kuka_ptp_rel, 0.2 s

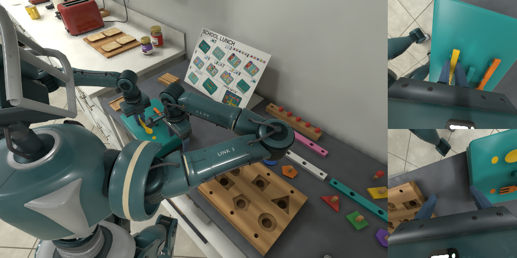R joints 101 65 -90 138 -79 93 -66, 298 -217 130, 0 1 -100, 64 77 1, 80. L joints 93 13 -94 96 93 -86 -47, 410 -15 82, 0 -1 -100, 77 -64 0, 13. Torso joints 375. Base. Camera -164 -391 730, 65 16 -74, 20 -98 -3

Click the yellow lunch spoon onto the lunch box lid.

R: PTP_REL {A1 -0.01, A2 -0.01, A3 0.00, A4 -0.11, A5 0.02, A6 0.02, A7 -0.09}
L: PTP_REL {A1 -0.28, A2 -0.06, A3 -0.18, A4 -0.15, A5 -0.26, A6 0.20, A7 -0.07}
L: GRIP(6.8)
